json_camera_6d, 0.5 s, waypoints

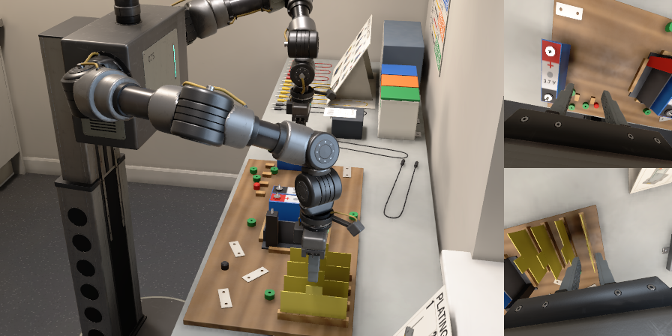R 133 221 1378, 1 88 47, -19 47 -86, 28. L 148 -94 1932, 1 88 47, -17 47 -87, 52. Base. Camera 1009, -1 -88 -48
{"right": {"position": [0.133, 0.221, 1.378], "rotation": [0.983, 0.082, -0.166, -0.185, 0.467, -0.864], "gripper": 0.028}, "left": {"position": [0.148, -0.094, 1.932], "rotation": [0.985, 0.070, -0.157, -0.171, 0.469, -0.867], "gripper": 0.052}, "base": [0.000, 0.000, 0.000]}

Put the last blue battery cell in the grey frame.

{"right": {"position": [0.133, 0.221, 1.378], "rotation": [0.983, 0.084, -0.166, -0.186, 0.468, -0.864], "gripper": 0.028}, "left": {"position": [0.156, -0.125, 2.012], "rotation": [0.987, 0.075, -0.144, -0.163, 0.475, -0.865], "gripper": 0.062}, "base": [0.000, 0.000, 0.000]}
